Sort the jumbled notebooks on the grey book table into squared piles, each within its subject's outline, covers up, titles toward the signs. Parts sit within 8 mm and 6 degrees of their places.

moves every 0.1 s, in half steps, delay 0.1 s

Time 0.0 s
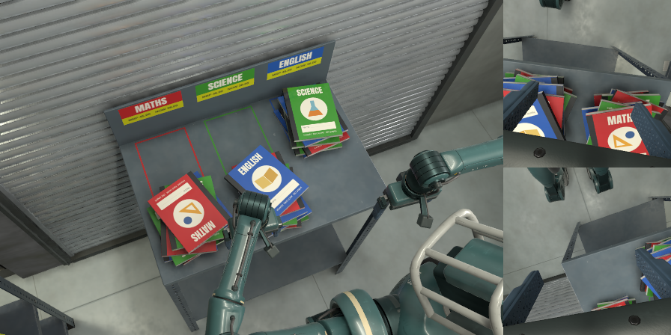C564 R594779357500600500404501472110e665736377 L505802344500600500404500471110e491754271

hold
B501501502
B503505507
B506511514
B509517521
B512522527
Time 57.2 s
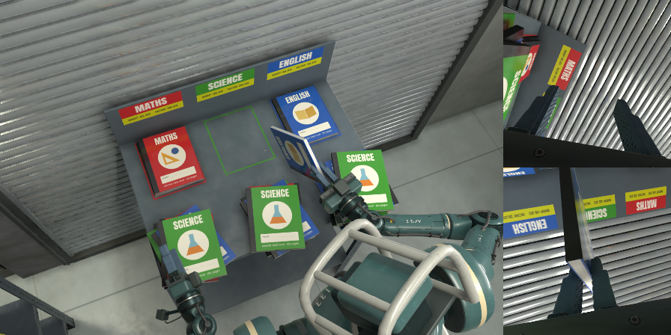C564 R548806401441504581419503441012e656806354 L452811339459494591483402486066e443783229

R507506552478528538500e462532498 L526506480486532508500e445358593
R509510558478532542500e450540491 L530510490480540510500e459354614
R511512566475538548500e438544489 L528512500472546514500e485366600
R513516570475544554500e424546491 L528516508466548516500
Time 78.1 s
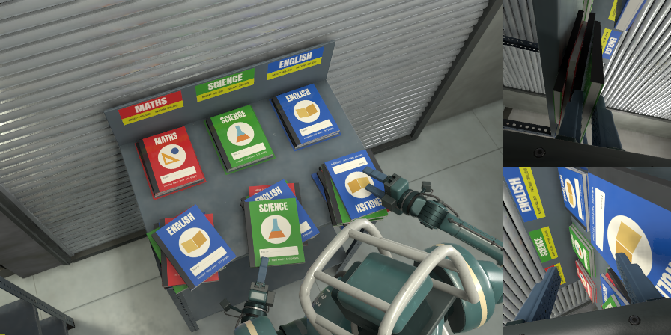C564 R587824399435539565528592473066e683794318 L516843344519501598500400501012e501821218

L502440512
L504430520
L506430524504500498500
L504448518
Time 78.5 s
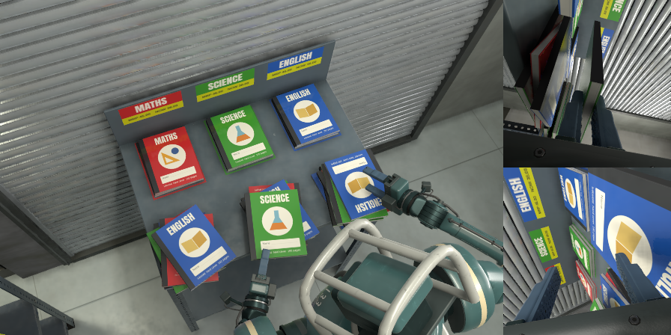C564 R587824399435539565528592473066e683794318 L517831347519502598500400502012e495821219

L502476508
hold
hold
R492516514 L494494526502496504500
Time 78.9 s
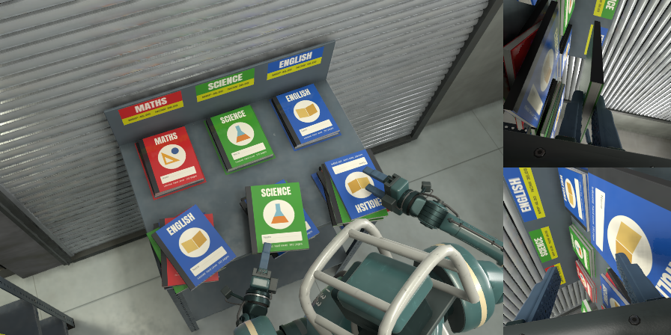C564 R587824399435539565528592473066e683794318 L517826348519501598500400501012e492822221

R486530526 L485488552502490508500
R488530522 L479486578500488506500
R498522504 L475488592498488500500
R504512488 L471490604496486496500
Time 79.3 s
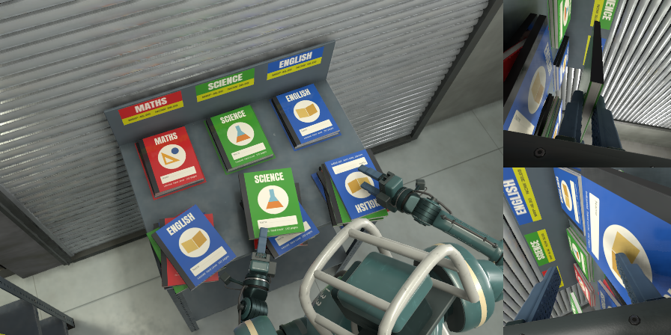C564 R585829403435539565528592473066e680798321 L514824361512502599504400502012e491827231

R510506476500500500500 L469492614494484494500
R518506462 L467492624490486492500e496524634
R521506454 L465494628486486492500
R518506458 L467496626484486492500
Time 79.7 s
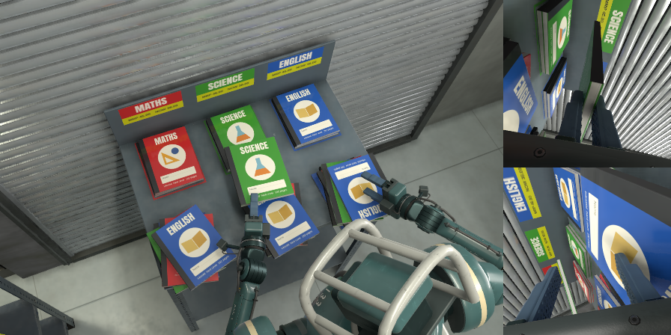C564 R588829397435538566527593474065e681797316 L507823387501509600499400509012e489834257

R514506468 L467498624484486490500
R510496480 L469502618482488490500
R510484484500502500492 L471506604480490492500
R528482464508514506500 L477510582484492494500
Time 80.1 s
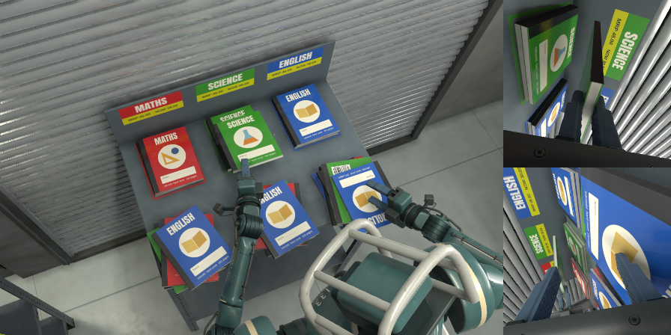C564 R590828391435538566527592473066e683795308 L500824412493524597491403523012e489832286

R551488441518528510500 L481514562488492494500
R563496429522536512486 L488512540492494496500
R563506431524536512500
R561516433524536512482 L496504504
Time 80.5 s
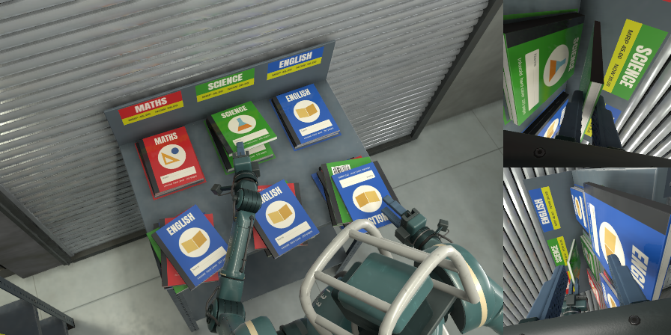C564 R601826379448524582515597481044e674799278 L497826425489533594487406531012e490826301

R551534445524538512500
R534550462524538512500e327532412
R514554486520532512500e352546462
R498550506514522510500e400548499
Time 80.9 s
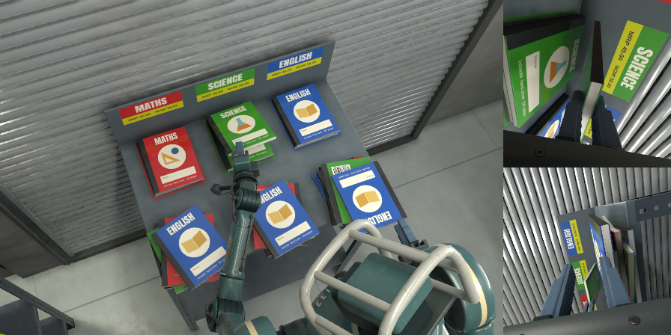C564 R610835369471505596503600496030e642801249 L497826425489533594487406531012e490825301

R492530530e454546523
R489512548502504502470e486544534
R491502544e502532530
R496500526e504518520
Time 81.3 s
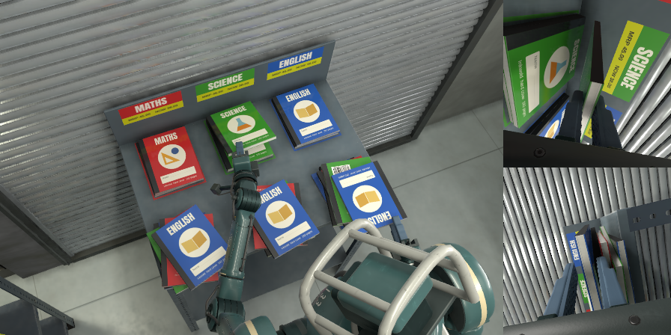C564 R608840376478499598500600501020e628811252 L497827425489533594487406531012e490825301

R498500510e502508508
Re500504502
R500492500
R500480500
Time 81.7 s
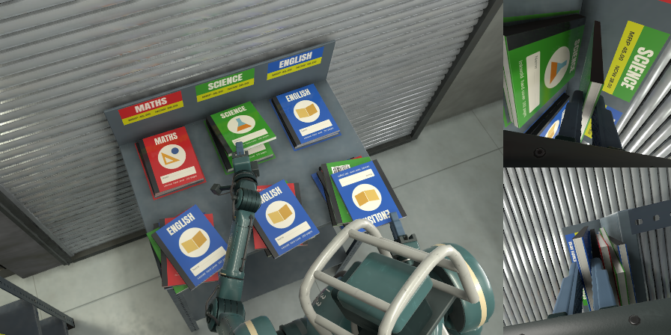C564 R608840378478499598500600501012e629814255 L497827425489533594487406531012e490825301

R498456506
R496434514
R496426520
R496432522
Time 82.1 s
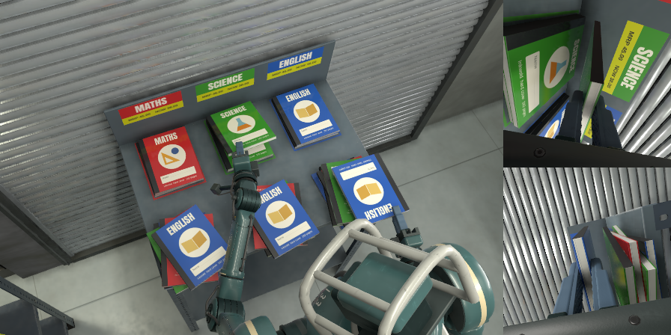C564 R607830380478500598501600500012e631813254 L496827425489533594487406531012e490825301

R496454516
R498480508
hold
hold
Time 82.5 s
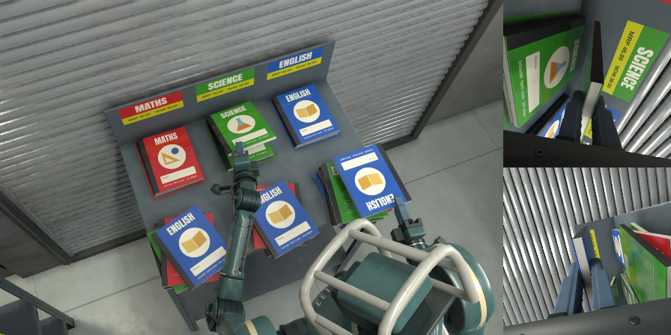C564 R607822383478500598500600500012e633814256 L496827425489533594487406531012e490825301

L498516504
L496530508
L496530508
L498516504500500500512
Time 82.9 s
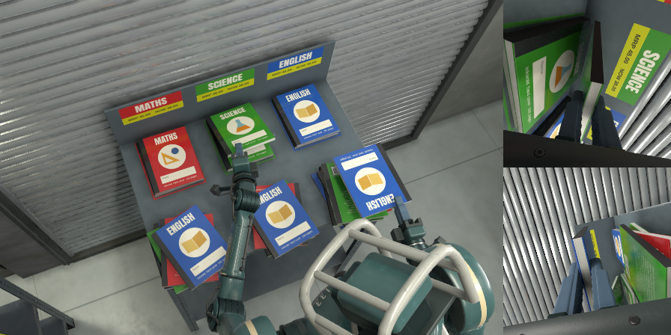C564 R607822383478500598500600500012e633814256 L496831426489533594487406531012e490826301

L500506500
L500498500500500498516
L500500500494500496500
L498500500488500496510
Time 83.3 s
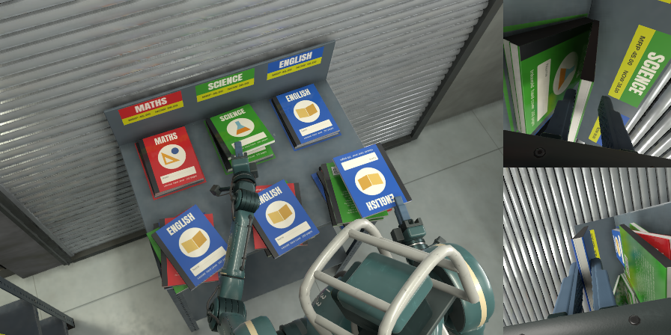C564 R607822383478500598500600500012e633814256 L496832426489534593486406532028e491826302

L500510498486500496500
L504522492486500494509
L504532490486500494500
L504534490486500494500e506500500
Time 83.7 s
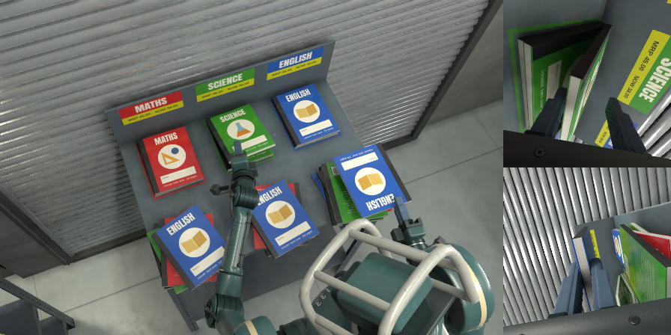C564 R607822383478500598500600500012e633814256 L496835425491543590482411541046e489824303

L502528492486500494500
L504518492486500494500
L506510488486500494500
L508504480488500494500
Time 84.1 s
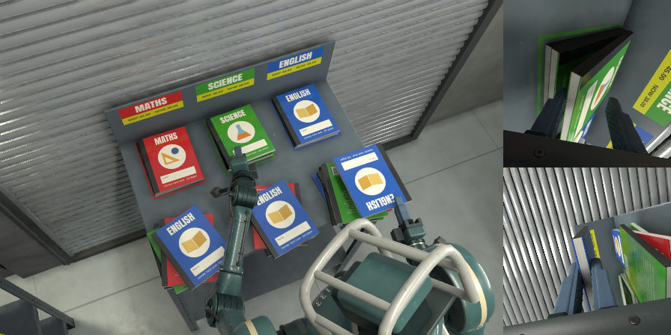C564 R607822383478500598500600500012e633814256 L497841424493553585478416550046e489824304

L510500476
L508500480
L500500502
L490502522498500500500
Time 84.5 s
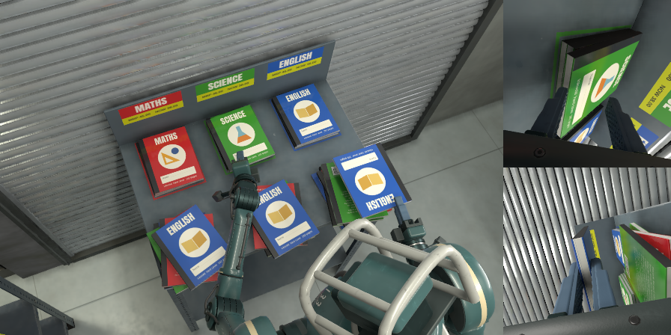C564 R607822383478500598500600500012e633814256 L499841420494556582476419554046e489825302

L492500520
hold
L500500500
hold
R496498500504496502500 L498496498504500502490
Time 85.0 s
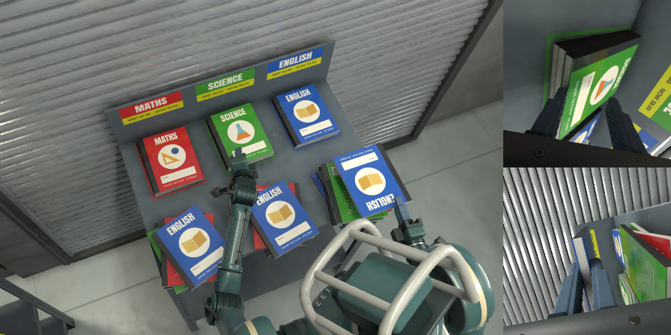C564 R607822383478500598500600500012e633814256 L497841423494557582476419554046e489823305

R472488504512478502500 L492476488518504508500
R446478507522458504500 L486454472534508514500
R420468509528440506500 L481438454546514519500
R402464509528428508500 L479428442554520519500
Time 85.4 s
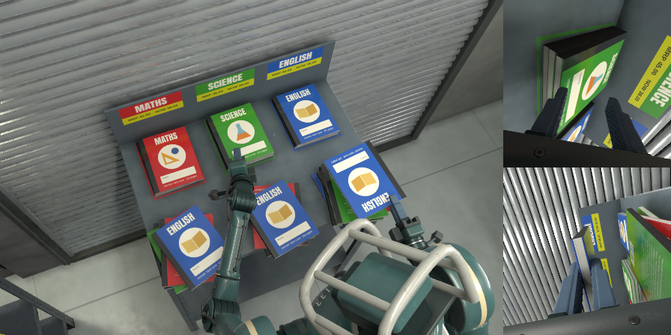C564 R601820384463491592498600509012e644814262 L496836420494546589482412544046e486826299

R390462509524418510500 L477424430558528519500
R386464507520414510500 L479428418558536517500
R392472507512418506500 L481440412550542511500
R400482505506424502500e508488680 L483450412542546506500
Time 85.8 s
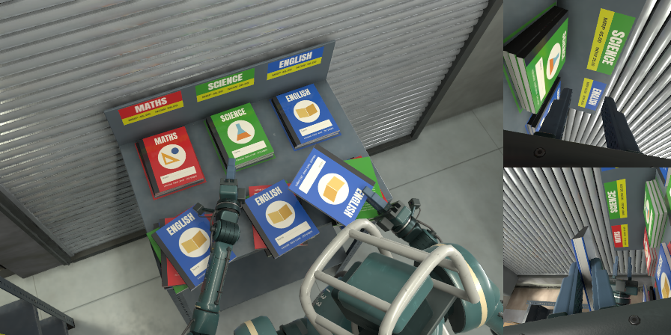C564 R578813385419473553482596521012e668814298 L491820405509507599500400507036e472827278

R406492503500428496500e466504652 L485462410532552504500
R406502503496430492500e433520627 L487474404522558504500
R404510503494432484500e417516623 L491486402512564502500
R406514501494434476500e413496627 L497498402502570502500
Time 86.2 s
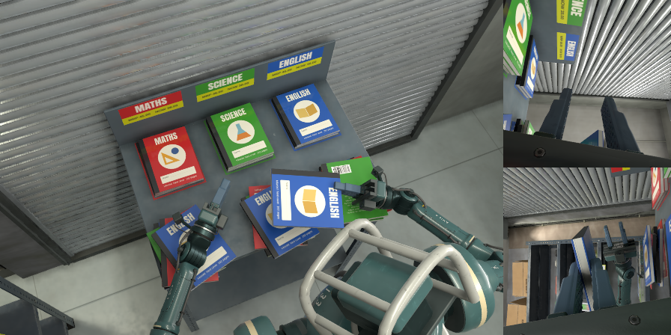C564 R558811386403475501475596510012e663814332 L489812386545485588501402482036e448809265

R422516503496444470500e421478615 L505510408490572504500
R440514503498456468500e429470593 L517518418482570508500
R460508504500472476500 L529520432478564510500
R484502502500490490500 L539520452478554512500
